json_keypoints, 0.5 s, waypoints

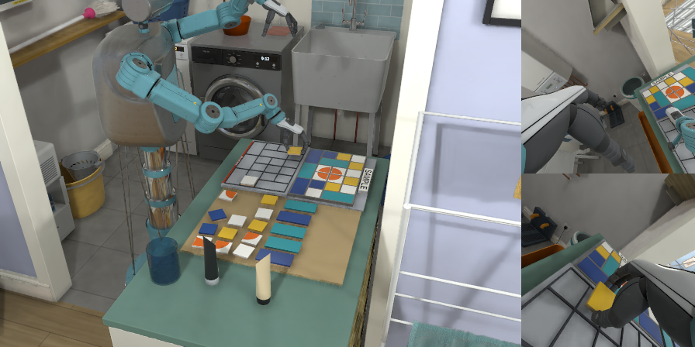R 610 -84 67, 8 -7 -99, 96 -27 9, 49, tips 15 15 124, 21 79 126, 4 79 125. L 538 63 497, 0 0 -100, -100 0 0, 96, tips 15 12 123, 21 -106 124, 4 -106 125. Base. Camera 550 -1942 1084, -4 85 -52, 100 4 -1
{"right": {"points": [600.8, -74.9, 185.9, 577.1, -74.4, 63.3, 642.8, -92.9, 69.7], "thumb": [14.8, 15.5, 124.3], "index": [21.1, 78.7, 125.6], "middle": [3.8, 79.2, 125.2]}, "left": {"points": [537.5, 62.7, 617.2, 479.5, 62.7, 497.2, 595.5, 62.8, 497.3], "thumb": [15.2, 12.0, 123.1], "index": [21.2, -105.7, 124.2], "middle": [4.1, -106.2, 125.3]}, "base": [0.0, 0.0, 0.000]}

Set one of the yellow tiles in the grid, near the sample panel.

{"right": {"points": [599.9, -75.6, 180.3, 583.7, -76.8, 58.4, 635.0, -91.2, 63.5], "thumb": [15.4, 31.5, 121.6], "index": [20.8, 67.9, 124.4], "middle": [3.9, 73.4, 124.2]}, "left": {"points": [537.5, 62.5, 617.1, 479.6, 62.4, 497.0, 595.6, 62.5, 497.1]}, "base": [0.0, -0.2, 0.000]}
